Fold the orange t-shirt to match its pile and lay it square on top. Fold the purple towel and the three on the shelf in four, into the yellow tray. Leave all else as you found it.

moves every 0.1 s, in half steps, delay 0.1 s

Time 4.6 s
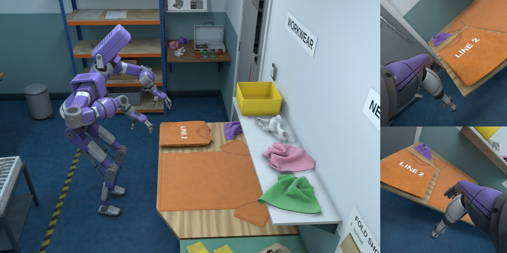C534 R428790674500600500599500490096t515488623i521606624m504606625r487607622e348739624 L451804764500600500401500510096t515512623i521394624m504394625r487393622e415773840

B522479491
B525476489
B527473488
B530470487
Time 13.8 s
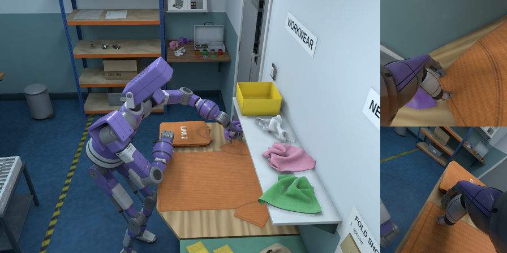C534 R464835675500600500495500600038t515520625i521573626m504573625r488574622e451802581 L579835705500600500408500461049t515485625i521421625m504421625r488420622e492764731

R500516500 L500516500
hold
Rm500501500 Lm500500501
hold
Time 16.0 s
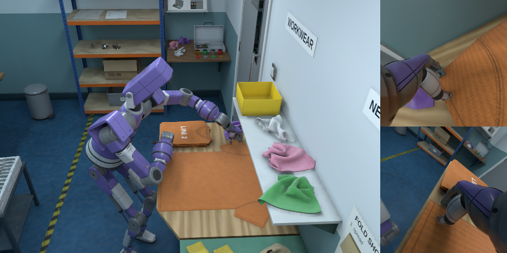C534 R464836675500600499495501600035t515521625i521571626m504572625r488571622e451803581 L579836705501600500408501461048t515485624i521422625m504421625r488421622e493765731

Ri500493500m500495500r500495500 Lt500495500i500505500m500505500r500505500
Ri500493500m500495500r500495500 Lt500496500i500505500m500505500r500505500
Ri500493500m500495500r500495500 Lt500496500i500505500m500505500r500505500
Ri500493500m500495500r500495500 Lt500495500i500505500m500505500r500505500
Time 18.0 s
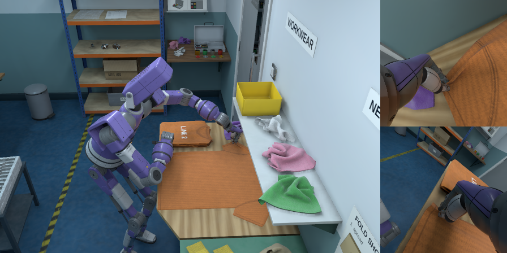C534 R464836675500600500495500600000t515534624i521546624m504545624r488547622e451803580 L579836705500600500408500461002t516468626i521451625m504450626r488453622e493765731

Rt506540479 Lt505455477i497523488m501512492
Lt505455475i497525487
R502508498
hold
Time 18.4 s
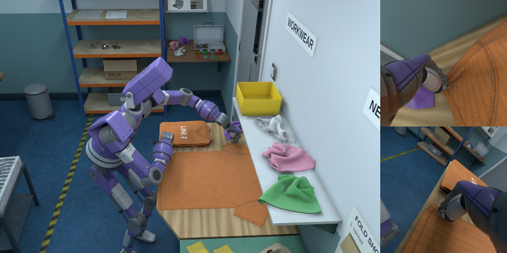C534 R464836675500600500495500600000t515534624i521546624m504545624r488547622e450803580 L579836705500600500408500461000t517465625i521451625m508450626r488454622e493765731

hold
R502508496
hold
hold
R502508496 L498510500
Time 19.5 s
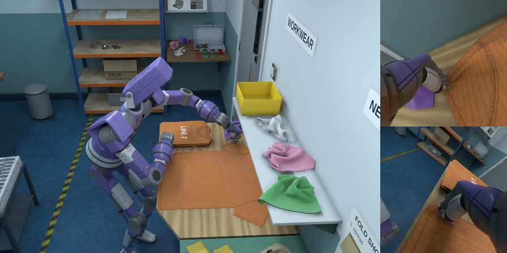C534 R464836674500600500495500600000t515534624i521547624m504545624r488547622e450803580 L579836705501600500408500461000t517465625i521451625m508450626r488454622e493765731

R501510494
R501510494
hold
R501510494
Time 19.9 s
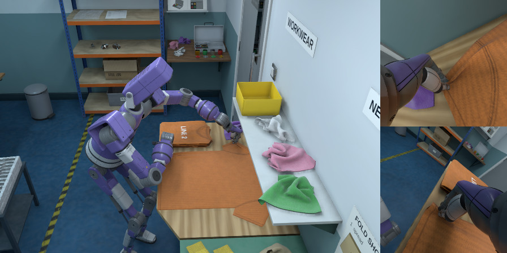C534 R464836674500600500495500600000t515535624i521547624m504545624r488547622e450803579 L579836705500600500408500461000t517465625i521451625m508450626r488454622e493765731

L498512500
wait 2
R501506494500500500500 L500504498502500500500
R501502494502500500500 L500494496504502500500e502490502
R501496494504500502500 L499484494504502498500
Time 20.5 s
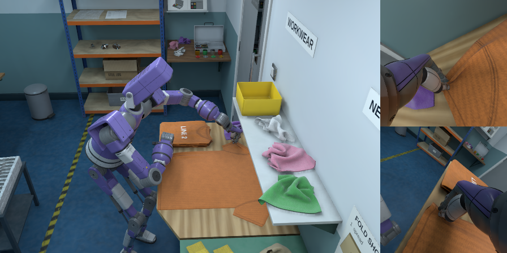C534 R464836673500600501495499600000t515534624i521547624m504545624r488547622e450803579 L579836705501600501408501461000t517465625i521451625m508449626r488454622e493765731

R499490494506500501500 L499472490504502498500
R499484492506500501500 L501466486506504495500
R501480490508500499500 L502462482506504495500
R501480488508500499500 L502460474506504495500
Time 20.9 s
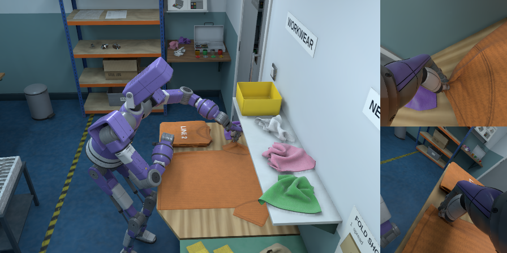C534 R464834672499600505495495600000t515534624i521547624m504545624r488547622e449803576 L579830703503600504407505464000t517465625i521451625m508449626r488454622e493763732

R501480486508500501500 L501458470506506495500
R500480482512500501500 L501456464509508493500
R502482480516500501500 L501456460511510491500
R500482474518500502500 L499458448511514491500
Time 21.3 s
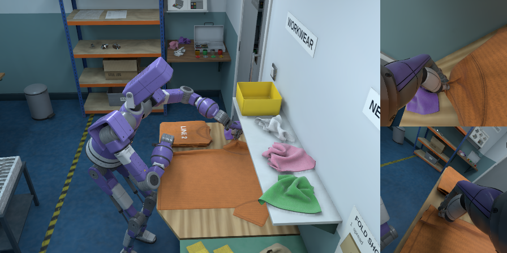C534 R464830669500599512495488599000t515534624i521547624m504545624r488547622e448803571 L579821696508599509406510468000t517465625i521451625m508449626r488454622e494761731

R501482470520500502500 L501458442511516489500
R501484468520500500500 L502460436511516489500
R503486466520500500500 L502464430513516489500
R501488464518500500500 L502466428511516491500e525506468
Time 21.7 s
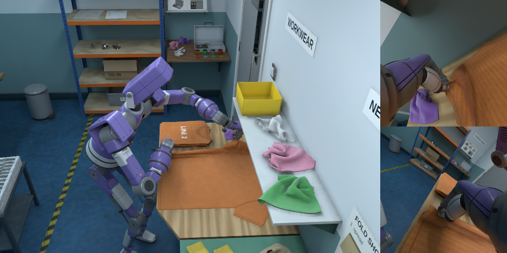C534 R464826663499597526495474596000t515535624i521547624m504545624r488547622e443803562 L580812684517597516404520480000t517465625i521451625m508449626r488454622e496762728

R503490462516500503500 L502470426511514491500e527506466
R501490466514500503500 L502474432509512491500
R501492468514500501500 L500478436507512493500
R502494472512500501500 L501478444507510493500
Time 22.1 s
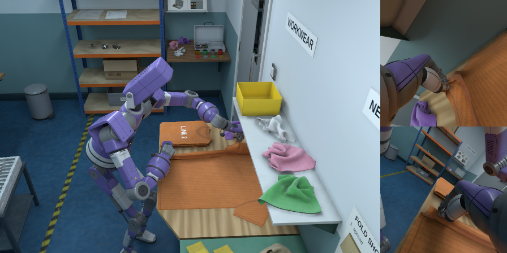C534 R465823656498593537496463593000t515535624i521547624m504545624r488547622e437802552 L580806669525594521404527491000t517464625i521451625m508449626r488454622e501764721

R502496478508500501500 L502486456506508495500
R501498488 L502492474
R500500496502500500500
hold
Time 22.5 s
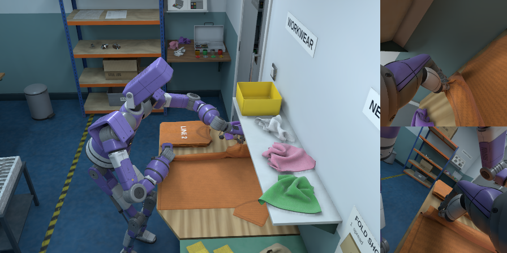C534 R465822652498591542496458591000t515535624i521547624m504545624r488547622e433800547 L581803662529593523405530497000t517464625i521451625m508449626r488454622e505765716

hold
hold
hold
hold
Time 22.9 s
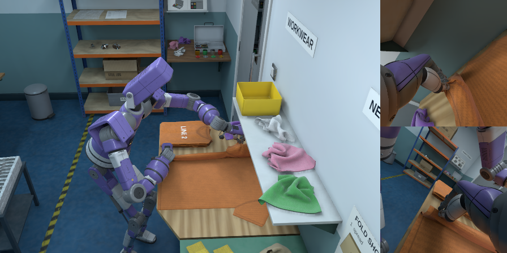C534 R465823652498591542496458591000t515535624i521547624m504545624r488547622e433800547 L581803662529593523405530497000t517464625i521451625m508449626r488454622e505765716

R498502502
hold
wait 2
R500500498 L500500496
R499500492504500500500 L500502482504504500500
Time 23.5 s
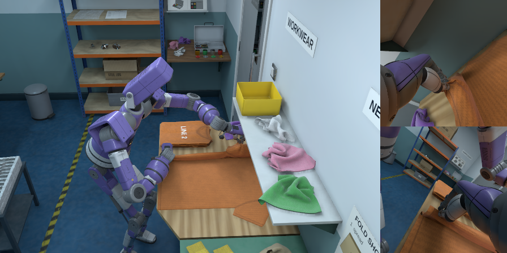C534 R465823652498591542496458591000t515535624i521547624m504545624r488547622e433800547 L581803662528593523405530497000t517464625i521451625m508449626r488454622e505765716

R501502486506500501500 L503506466506506499500
R500504480510498501500 L504510449506508499500
R502506476512498501500 L503512440508510499500
R502508472514500501500 L502516432510514499500e520510448
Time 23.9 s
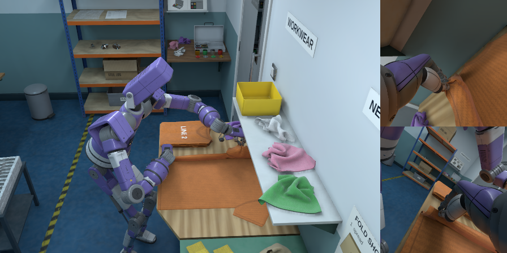C534 R465823650497589546496454589000t515535624i521547624m504545624r488547622e431800545 L581804656529592525405530501000t517464625i521451625m508449626r488454622e507767711

R501510470516500501500 L502518428510514499500e519508444
R501512468518500500500 L503524423512516499500
R503514468518502500500 L503530423512516499500
R501516468518502502500 L503534423512516499500
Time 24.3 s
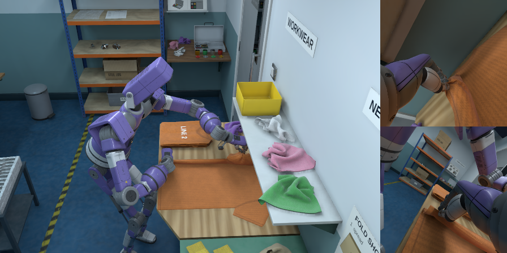C534 R465824645497584554495446584000t515535624i521547624m504545624r488547622e424799541 L582807643532591528405530510000t517464625i521451625m508449626r488454622e510769700

R501516470518500502500 L502534430512516501500
R502516474518498500500 L502538434512514501500
R502516476516500501500 L503542440512512501500
R502518478514500501500 L501546446512510501500e501508442
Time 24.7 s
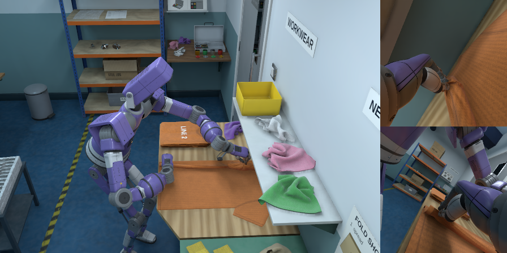C534 R465827639497576565497435576000t515535623i521547625m504545624r488547622e416801541 L583814628535588533407528524000t517464625i521451625m508449626r488454622e512773686

R500518480512500501500 L502546452510510501500
R501518484512500501500e490504503 L500544458510508501500
R501514486510500501500 L501542466508508501500
R501514488508500501500 L502536474506506499500
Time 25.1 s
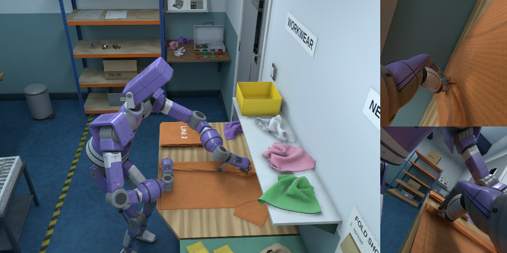C534 R466831635496568573497427568000t515535623i521547625m504545624r488547622e413802542 L583825616537585538409524533000t517464625i521451625m508449626r488454622e511775674

R501512492506500501500 L500532480506506499500
R500506496504500500500 L499518488
hold
hold
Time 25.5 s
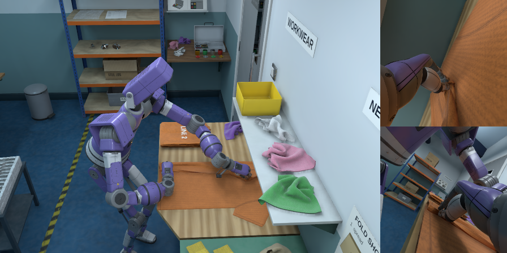C534 R466833633496564577497423564000t515535623i521547625m504545624r488547622e412803543 L583831612538583540410523538000t517464625i521451625m508449626r488454622e510777668

R500500500
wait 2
Lr500499500
R500498498t504530486i498486492m500497496r499505500 L500500502t502467484i499515493m496508495r499494501
R500496498t502508497i500506500m500513501r499516501 Lt500492495i500495499m496492499r499482502
R500496498t500489501i500520501m500522502r499521501 L500498504t499513499i501479500m498481501r499473501
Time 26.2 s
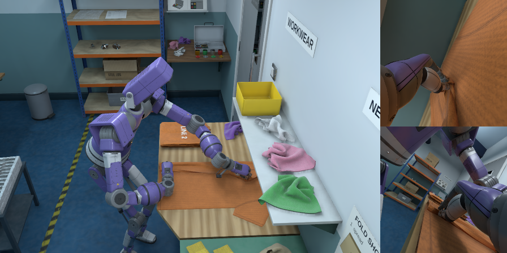C534 R466833633496564577497423564000t515535623i521547625m504545624r487547622e412803543 L583831612538583540410523538000t517464625i521451625m508449626r488453622e510777668

R500496498t500484501i500523500m500524501r500519500 Lt500519500i502478500m499481500r500483499
R502496498t500482502i499520500m501516500r501511499 L500498504t499521501i502479499m500483499r501492498
R502496498t500492501i500508500m500506500 Lt499509500i501491499m499492499r501496499
R500496498t500498500i500501500m500501500 L500500504t500502500i500498500m500497500
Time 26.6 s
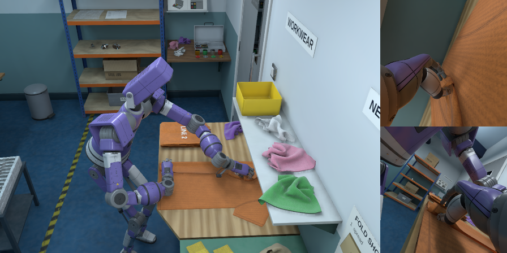C534 R466832632496564577497423564033t515523624i521571625m504571625r487571622e412803542 L583831613538583540410523538036t515479624i521427625m504429625r487429622e510777669

R500496498t500501500
R500496498i500499500 L500500504
L500498502
hold
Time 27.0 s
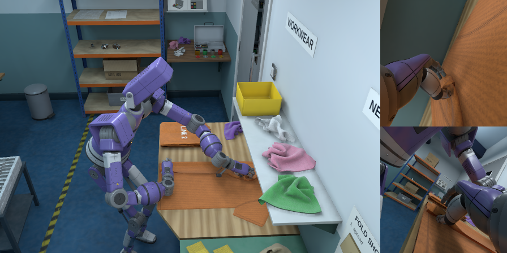C534 R466831632496564577497423564036t515522624i521572625m504572625r487572622e412803542 L583830613538583540410523538041t515481624i521425625m504426625r487426622e510777669

hold
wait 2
R500500496498500500500 L499498494498500502500
R499498492496500500500 L499494488496500502500
R501496488494500501500 L501490484494498505500
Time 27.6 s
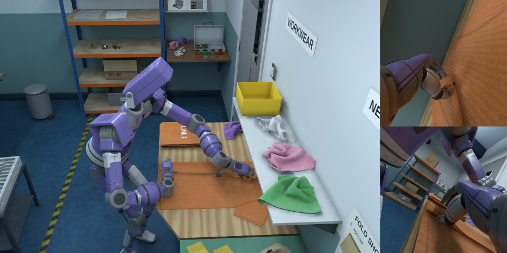C534 R466831631496565576497424564035t515522624i521572625m504572625r487572622e412802542 L583830613538584540410523538041t515481624i521425625m504426625r487426622e510777669

R501494488492502501500 L501488486492498505500
R503492484492502499500 L501486486492500505500
R502490480490502499500 L499484488492500505500
R502490478490502499500 L497482490490498505500
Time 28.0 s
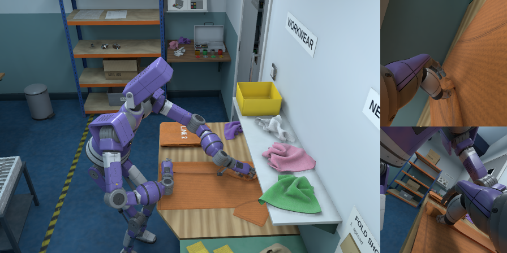C534 R466830629497568573497427568035t515522624i521572625m504572625r487572622e411800539 L583828610535587536409522536041t515481624i521425625m504426625r487426622e510776668

R502488474488502499500 L497480494490498505500
R503484470488502501500 L496478498489498507500
R505484467488504501500 L496476500489500507500
R505482465484510501500 L490476505489502509500
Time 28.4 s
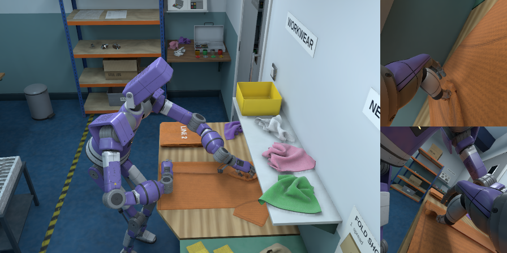C534 R467827623498574567498433574035t515522624i521572625m504572625r487572622e411796534 L582824608531590530408520534041t515481624i521425625m504426625r487426622e511775669

R507480463478518502500 L485476509489504509500
R511476461474522504500 L474476522487504511500e505490554
R517472460474522504500 L463476531487504513500e504490566
R521472462476522504500 L453476540487504513500
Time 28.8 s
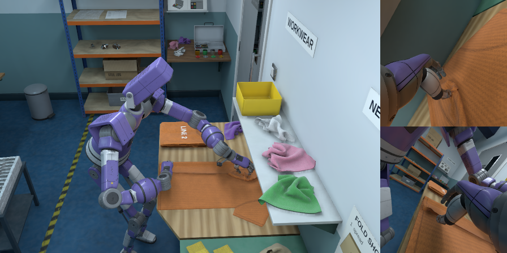C534 R468824616503582557506443582035t515522624i521572625m504572625r487572622e408788527 L580820609526594523408518534041t515481624i521425625m504426625r487426622e512773677

R523472462478522504500e501452468 L446478545489506511500
R525470460478522504500e506454473 L442476551489506511500
R525472462478520504500 L442478553491504511500
R523476466480516504500 L446482551491504511500
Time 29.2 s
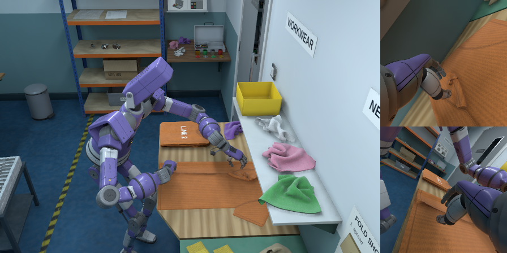C534 R473818606508591539523460589035t515522624i521572625m504572625r487572622e408778520 L568814619519597512408513536041t515481624i521425625m504426625r487426622e511772693

R519478468484514503500 L452482544493504509500
R518480472486512503500 L457486540495502508500
R514484477490510503500 L465488533495502506500
R511490487494506501500 L478494520
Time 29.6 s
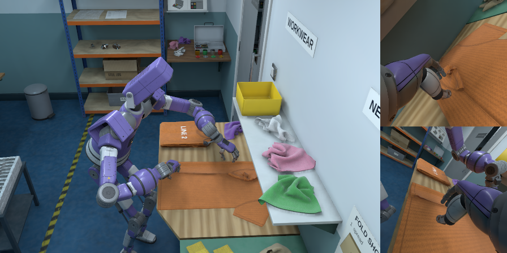C534 R477813599509596527534471590035t515522624i521572625m504572625r487572622e410773517 L558810628513599506408510538041t515481624i521425625m504426625r487426622e507770707

hold
hold
L500502500
L504504502t500503500i500497500m500497500r500496500
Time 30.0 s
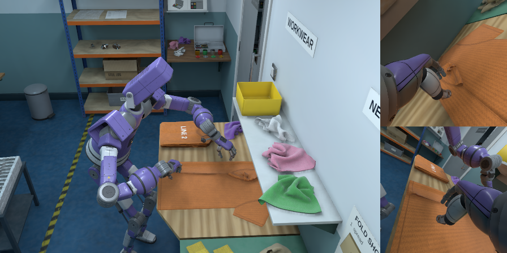C534 R479812597510597524536474589035t515522624i521572625m504572625r487572622e410772517 L555809630512599505408509538041t515481624i521425625m504426625r487426622e506770711

L529518512498500504500t500507500i500493500m500492500r500492500
L556534517499502506500m500493500
L568542520497502508500e504498496
L562542517497504506500e505498492
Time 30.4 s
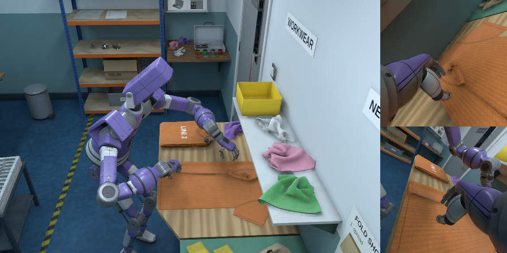C534 R479812597510597524536474589035t515522624i521572625m504572625r487572622e410772517 L560813632509599504408507539052t515487624i521420625m504419625r487419622e505770711

L557540513497504506500
L549538508497504506500
L543538504497502506500
L535536505497502506500
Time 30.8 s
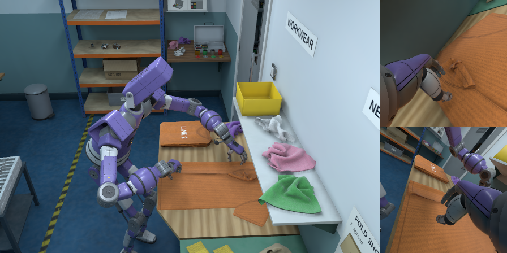C534 R479812597510597524536474589035t515522624i521572625m504572625r487572622e410772517 L572822635503600502409502541055t515488624i521419625m504418625r487418622e507770707

L528536500
L522536498498502502500
L517536490
L515534485
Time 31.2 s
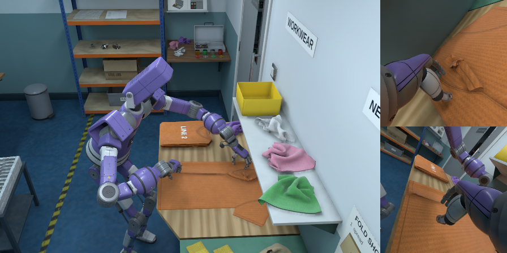C534 R479812597510597524536474589035t515522624i521572625m504572625r487572622e410772517 L578829635500600500410500543055t515488624i521419625m504418625r487418622e508772703

L510526479
R500500498 L506516479
L500506478
L494502472
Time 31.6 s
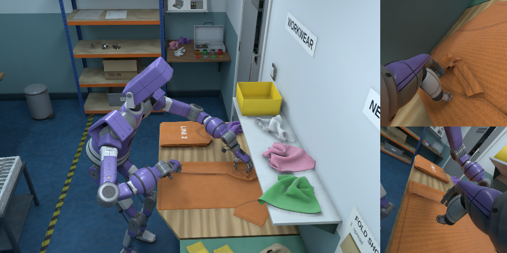C534 R479812597510597524536474589035t515522624i521572625m504572625r487572622e410772517 L580835631500600500410500543055t515488624i521419625m504418625r487418622e509775697

L489500469
L485500465
L483500463
L481502464
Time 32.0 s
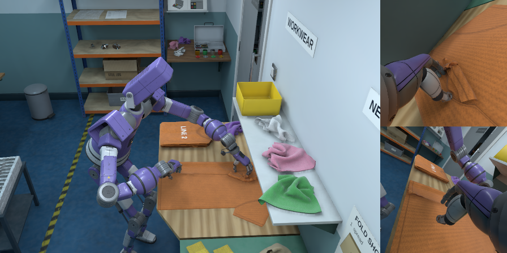C534 R479812597510597524536474589035t515522624i521572625m504572625r487572622e410772517 L579835626500600500410500543055t515488624i521419625m504418625r487418622e509776693

L483502461e504502480
L483500461e504500480
L482500459
L482500457
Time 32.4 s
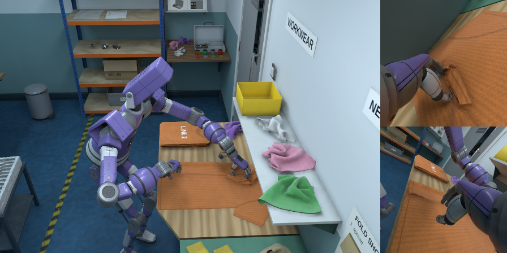C534 R479812597510597524536474589035t515522624i521572625m504572625r487572622e410772517 L575835617500600500410500543055t515488624i521419625m504418625r487418622e509777689

L484500455
L486500453
L484500453i500499500
L482500453
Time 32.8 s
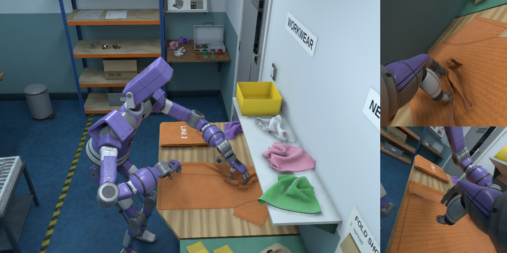C534 R479812597510597524536474589035t515522624i521572625m504572625r487572622e410772517 L571835608500600500410500543055t515488624i521419625m504418625r487418622e510778683

L480498460
L481498466
L478492474500498500500
L474484482500496500500
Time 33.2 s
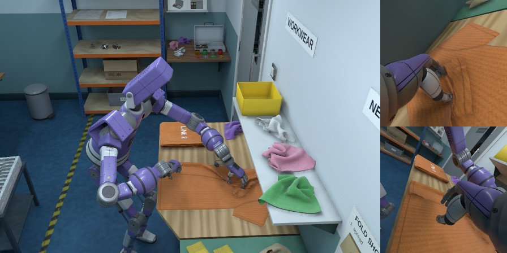C534 R479812597510597524536474589035t515522624i521572625m504572625r487572622e410772517 L568835601500600500410500543055t515488624i521418625m504418625r487418622e509779677

L473470488500496500500
L471458488500496500500e506486505
L469452491500496500500
L465450493500496500500
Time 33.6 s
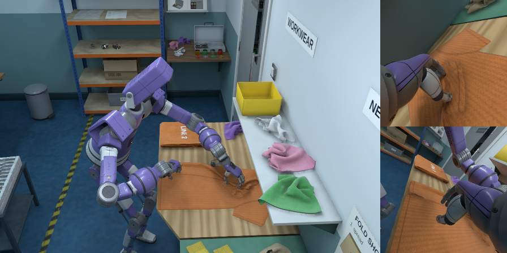C534 R479812597510597524536474589035t515522624i521572625m504572625r487572622e410772517 L563830597500600500409500540055t515488624i521418625m504418625r487418622e510779676

L458460500
L455464508500498500500
L448470521
L444472531
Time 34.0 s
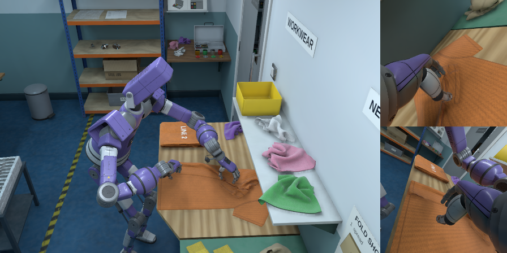C534 R479812597510597524536474589035t515522624i521572625m504572625r487572622e410772517 L554820596501600500407501538055t515488624i521418625m504418625r487418622e510777679

L436474546502500502500i500501500e496496551
L432476554e495494559
L425480567e490496567
L427484567
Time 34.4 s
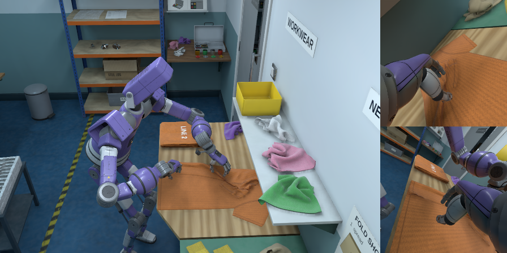C534 R479812597510596524536474589035t515522624i521572625m504572625r487572622e410772517 L543815604501600500407501538055t515488624i521418625m504418625r487418622e509777690

L452488544
L481496516
L498502500
hold
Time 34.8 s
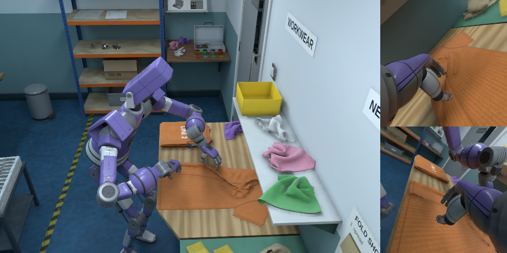C534 R479812597510597524536474589035t515522624i521572625m504572625r487572622e410772517 L531812614501600500407501538055t515488624i521419625m504418625r487418622e507777699

hold
hold
L501498516
L503498532
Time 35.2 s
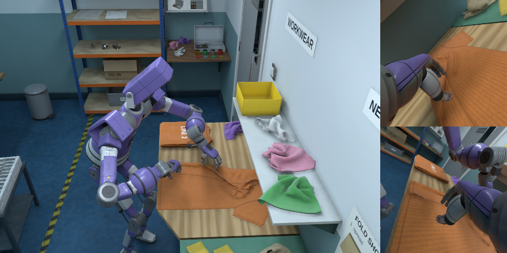C534 R479812597510597524536474589035t515522624i521572625m504572625r487572622e410772517 L531812614500600500407500538055t515488624i521419625m504418625r487418622e507777699

L502498548
L501498556
L504498566
L504498570
